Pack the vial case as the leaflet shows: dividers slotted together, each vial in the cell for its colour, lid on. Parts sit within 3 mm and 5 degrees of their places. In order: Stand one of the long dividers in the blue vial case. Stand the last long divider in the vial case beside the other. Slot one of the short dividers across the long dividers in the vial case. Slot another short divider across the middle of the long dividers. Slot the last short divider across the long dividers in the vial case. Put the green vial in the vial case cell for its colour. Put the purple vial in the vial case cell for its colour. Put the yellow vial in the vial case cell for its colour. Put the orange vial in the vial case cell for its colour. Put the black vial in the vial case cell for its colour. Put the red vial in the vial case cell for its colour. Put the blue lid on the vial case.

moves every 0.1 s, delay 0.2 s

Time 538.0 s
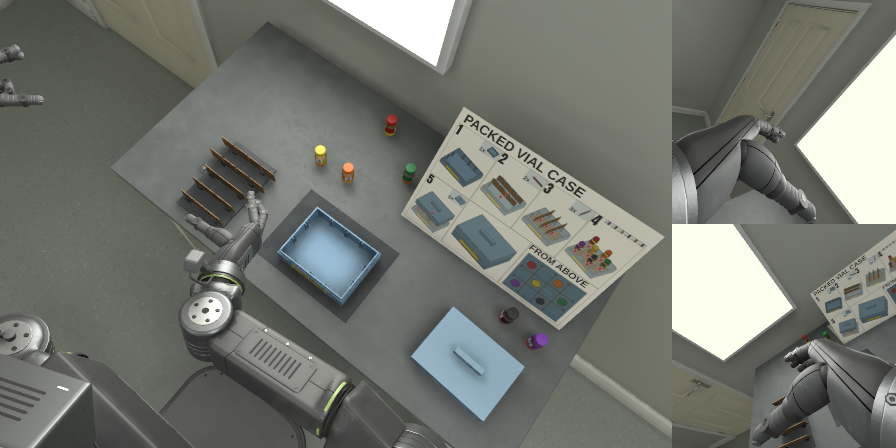C569 R458679325446528579584527547081t513490603i518589604m503590605r489590602l476588586e520654234 L387656368584520551552499415080t513510603i520412605m505411605r491467557l482468552e308675281

L501490497t500488500i500512500m500512500
Lt500488500i500511500m500512500
Lt500488500i500510500m500512500
Lt500487500i500512500m500512500
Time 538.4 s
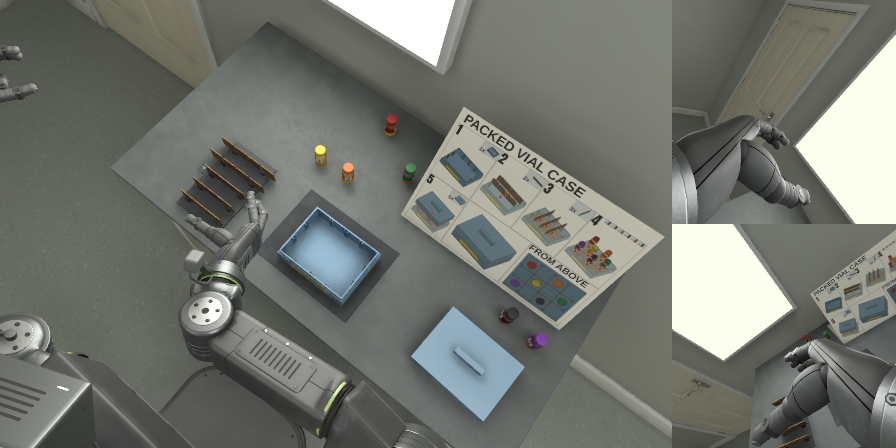C569 R458679324446528579584527547081t513490603i518589604m503590605r489590602l476588586e520654234 L387653367584520551552499415056t513496605i520429606m505426605r491466555l482467550e308673282

Lt500489500i500511500m500512500
Lt500490500i500506500m500510500
Lt500497500i500504500m500505500
L500498497t500497500m500503500
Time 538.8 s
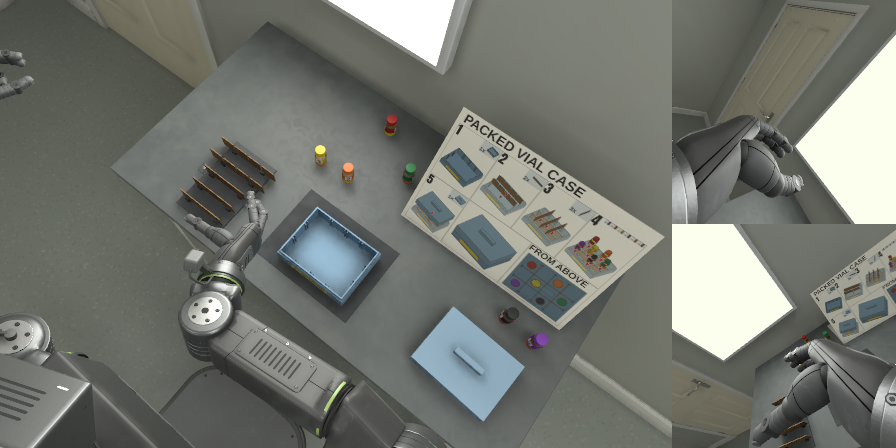C569 R458679325446528579584527547081t513490603i518589604m503590605r489590602l476588586e520654234 L387653368584520551552499415027t513482605i520443606m505441605r491466555l482467550e308673282

Lt500496499i500504499m500503499
L500498497t501484495i499509497m500509497r500500498l500500498
Lt500497499i500501499m500502499r501500500l500500499
Lt501490497i499504499m500505498r500500499l500500499
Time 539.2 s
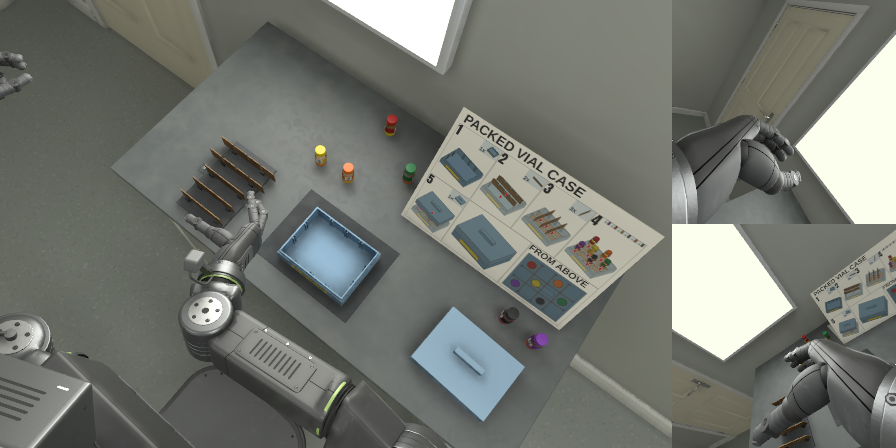C569 R458679325446528579584527547081t513490603i518589604m503590605r489590602l476588586e520654234 L387652367584520551552499415017t513477604i520447605m505446605r491466555l482467550e308673282

Lt499506503i501495502m500495502r500500501l501500501
hold
Lt499507502
L502500498499501498500i500498500
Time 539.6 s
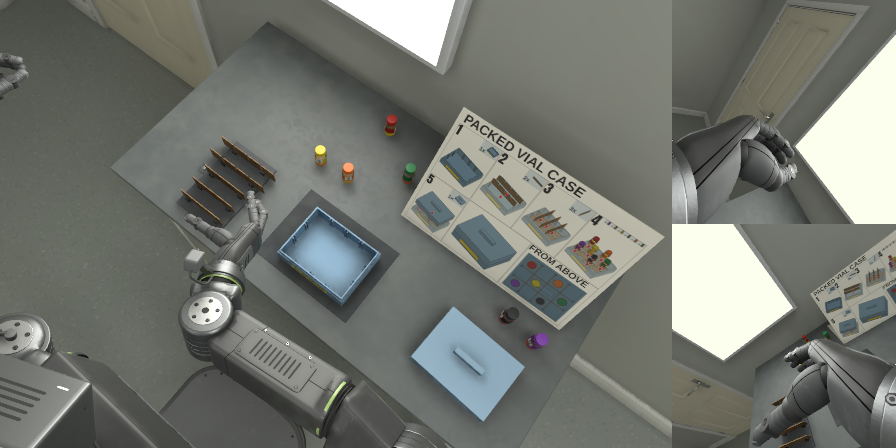C569 R458679325446528579584527547081t513490603i518589604m503590605r489590602l476588586e520654234 L387652367584520551552499415010t513471603i520449605m505448604r492466555l482467550e308673282

L505501499496503494500
L510504501491506487500e499504508
L516506502486510479500e500506513
L521507503481513470500e501508518
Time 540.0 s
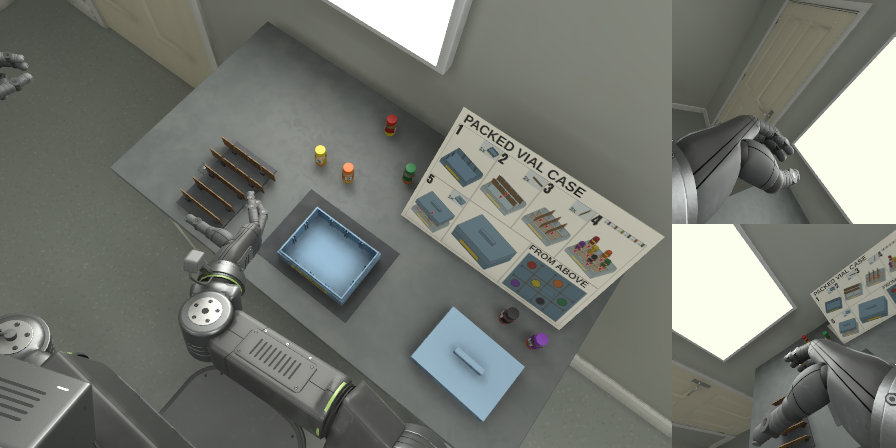C569 R458679324446528579584527547081t513490603i518589604m503590605r489590602l476588586e520654234 L388652367585518549550495414018t512476604i520446605m505445605r492466555l483467550e308674282

L525505504475515462500e500512523
L528503505469517455500e502514528
L529499508463519448500e504516533
L528495512457519441500e505520536
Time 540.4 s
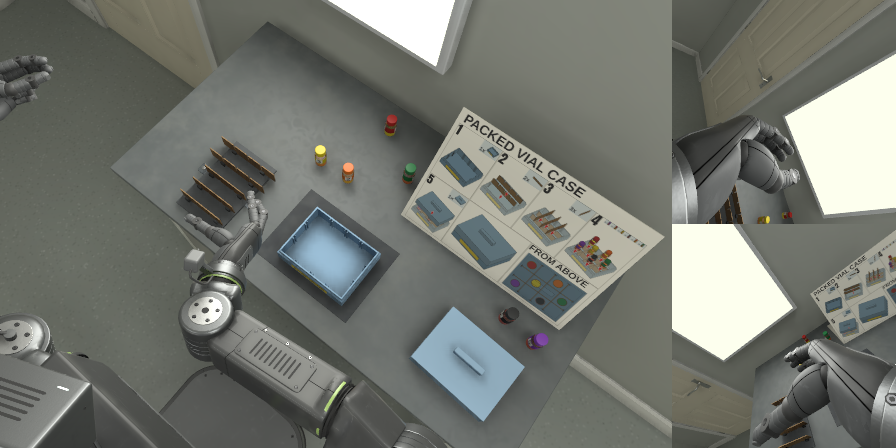C569 R458679325446528579584527547081t513490603i518589604m503590605r489590602l476588586e520654234 L395654368594496534529460413018t512476604i520445605m505445605r492466555l483467550e308676288

L525492520450518435500e508521540
L521492528443517431500e512522543
L516496539437516429500e515523544
L512504551431513427500
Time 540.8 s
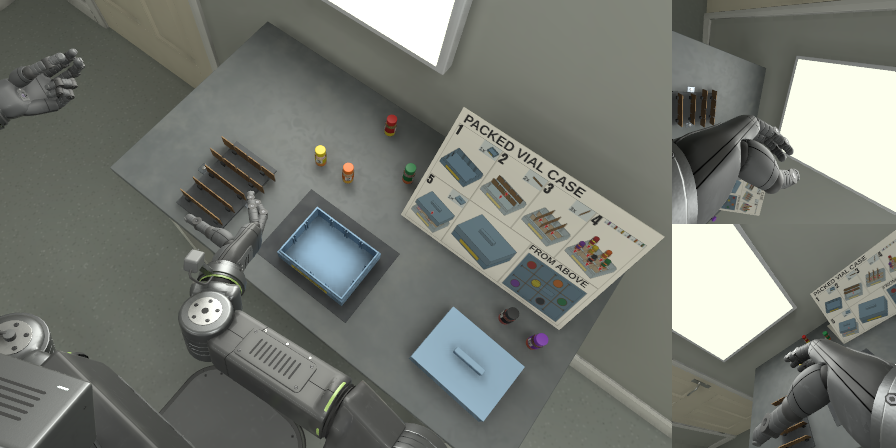C569 R458679324446528579584527547081t513490603i518589604m503590605r489590602l476588586e520654233 L404651373582450528470421446018t512476604i520445605m505445605r492466555l483467550e310682299

L510518562426510427500
L512536569420507429500
L517556571416505432500
L524577567413501436500
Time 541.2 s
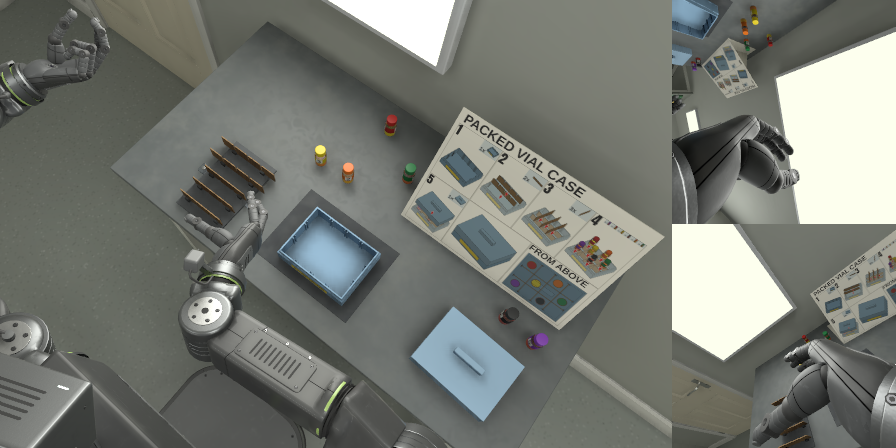C569 R458679325446528579584527547081t513490603i518589604m503590605r489590602l476588586e520654233 L407653392537438569410458511018t512476604i520445605m505445605r492466555l483467550e316690314

Re499500501 L533596557411498441500e538525541
L542611541410495448500e540523538
L550617521411492456500e541519534
L553615503416490465500e543518531
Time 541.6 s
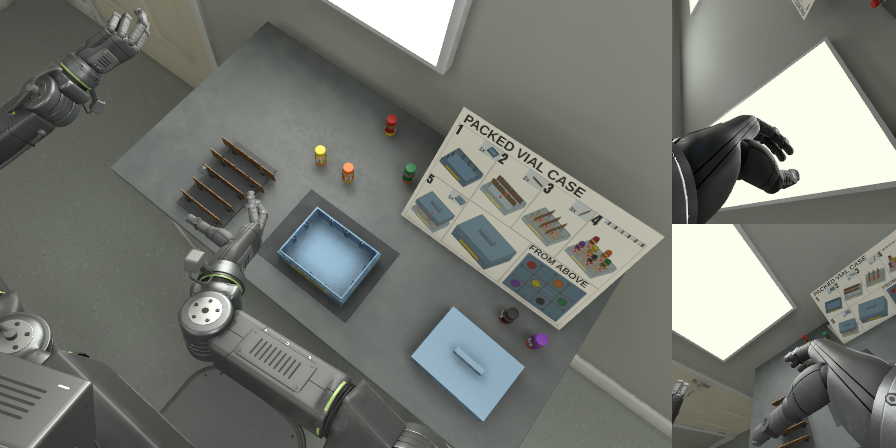C569 R458679325446528580584527547081t513490603i518589604m503590605r489590602l476588586e520654233 L414681416517512598411545510018t512476604i520445605m505445605r492466555l483467550e327698328

L549604490425490477500e542514527
L542589483436492488500e538508522
L535572478446495495500e537502520
L530556475454497498500e534499517
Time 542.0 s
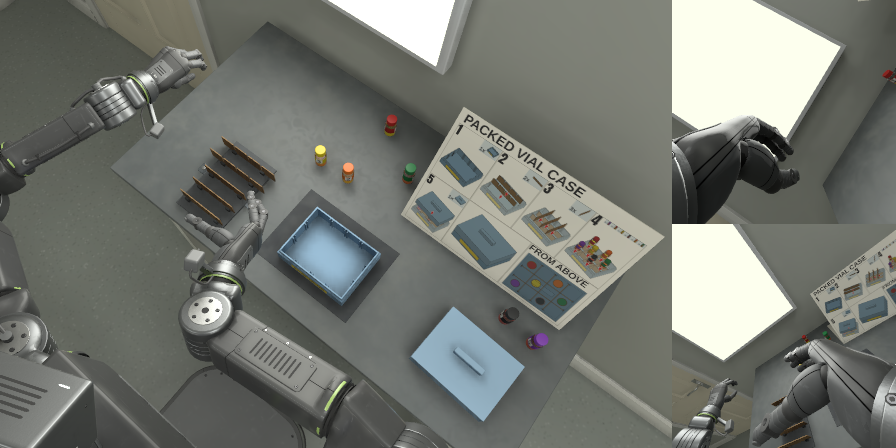C569 R458679325446528580584527547081t513490603i518589604m503590605r489590602l476588586e520654233 L431721417527580553435556449018t512476604i520445605m505445605r492466555l483467550e341705338

L526542474460498500500e531499514
L523532474466499501500e527497511
L520523476472500500500e523496509
L516515479478501500500e519497507
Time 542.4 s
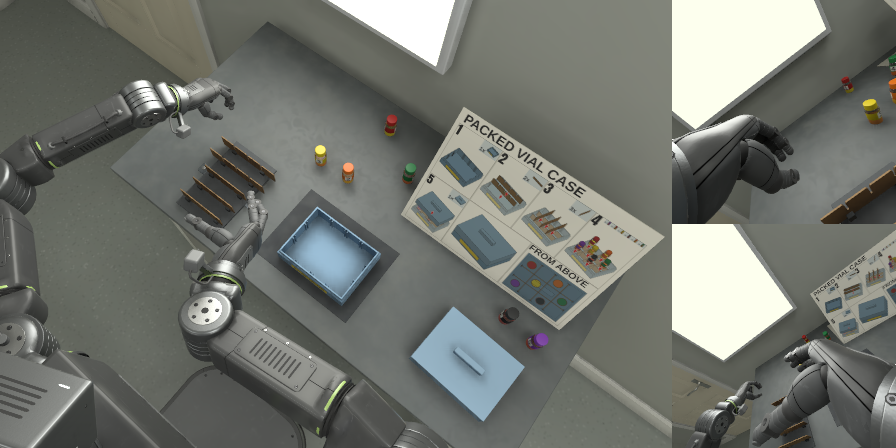C569 R458679325446528579584527547081t513490603i518589604m503590605r489590602l476588586e520654233 L441740408527596506438523425018t512476604i520445605m505445605r492466555l483467550e351705344

L512509483484501500500e516497506
L508505488489501500500
hold
hold
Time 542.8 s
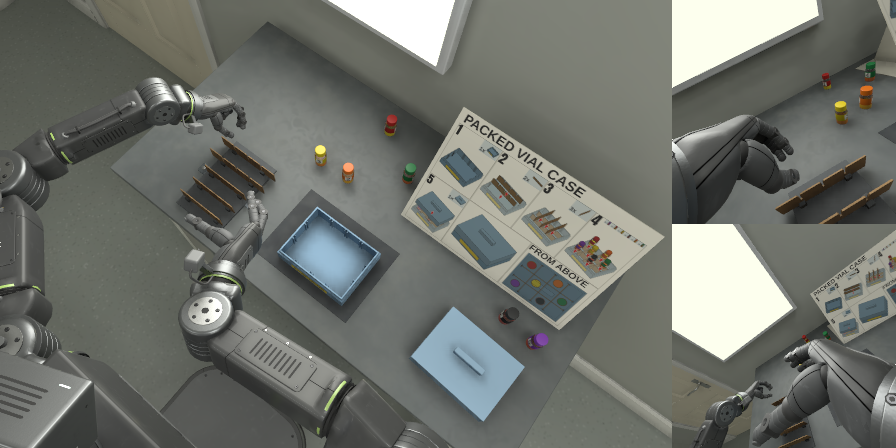C569 R458679325446528579584527547081t513490603i518589604m503590605r489590602l476588586e520654233 L446746401527595482437503422018t512476604i520445605m505445605r492466555l483467550e358704346

hold
hold
L499507497
L498517495
L497528494500499501500
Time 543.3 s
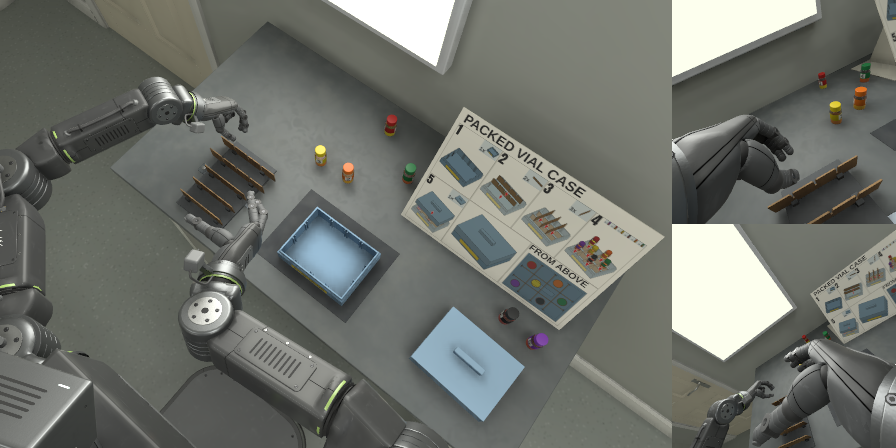C569 R458679325446528579584527547081t513490603i518589604m503590605r489590602l476588586e520654234 L447746400527594478437500422018t512476604i520445605m505445605r492466555l483467550e359704347

L497534494
L498534496
L498532497
L499526497
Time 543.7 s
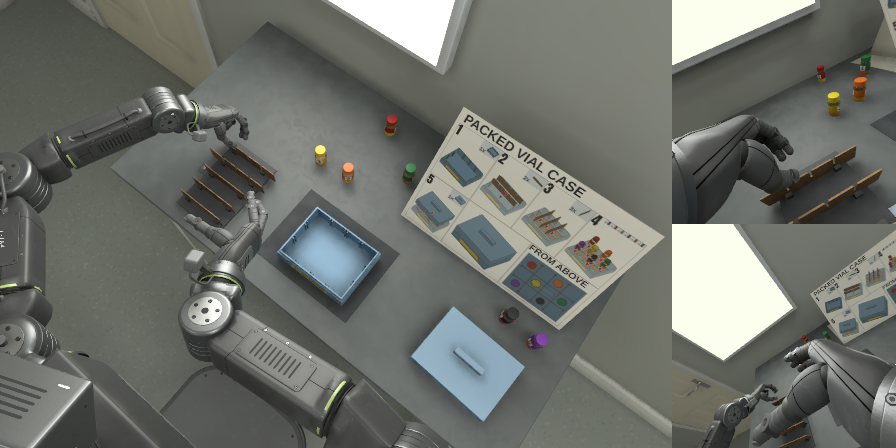C569 R458679325446528579584527547081t513490603i518589604m503590605r489590602l476588586e520654234 L446754399526594479437500422018t512476604i520445605m505445605r492466555l483467550e358706346

L500520498
L500512498
hold
hold
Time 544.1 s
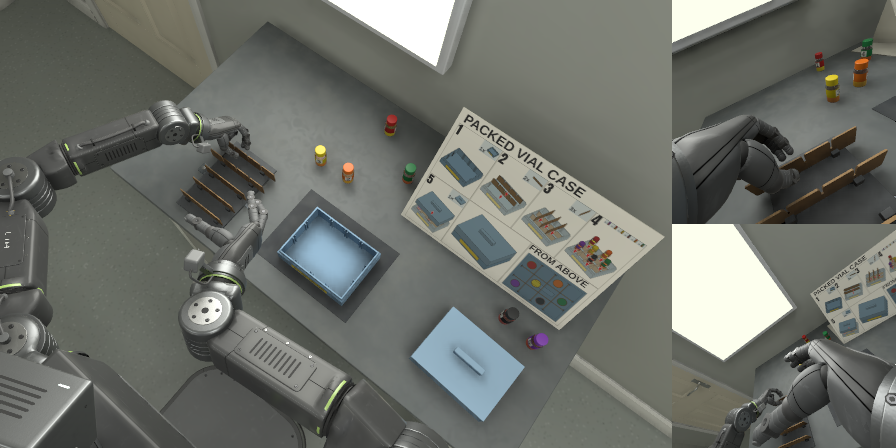C569 R458679325446528579584527547081t513490603i518589604m503590605r489590602l476588586e520654233 L445764398526594479438500422018t512476604i520445605m505445605r492466555l483467550e359710346

hold
hold
L500499500500501500500t500495500i500505500m500505500
L500500501501501499500
Lt500495500i500505500m500506500
